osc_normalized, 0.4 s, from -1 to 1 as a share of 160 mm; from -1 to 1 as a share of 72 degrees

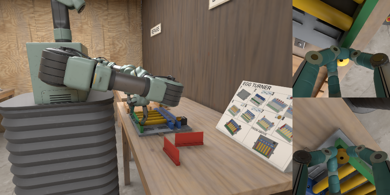R 340 73 70, 0 0 -100, -31 95 0, 18, tips 0 -16 145, 15 10 146, -11 -12 137. L 341 383 71, 1 1 -100, -55 -83 -1, 15, tips 0 17 146, 8 11 139, 10 -13 137. Base. Camera 171 -808 387, 22 95 -21, 97 -23 -2

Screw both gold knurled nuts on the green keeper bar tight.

[0.001, 0.006, -0.001, 0.000, 0.000, 0.000, 0.60, 0.000, -0.054, 0.010, 0.048, 0.020, 0.005, -0.065, 0.085, 0.034, 0.000, 0.006, -0.003, 0.000, 0.000, 0.000, 0.32, 0.000, 0.077, 0.024, 0.122, -0.103, 0.038, -0.178, -0.072, 0.041, 0.001, 0.002, 0.001]
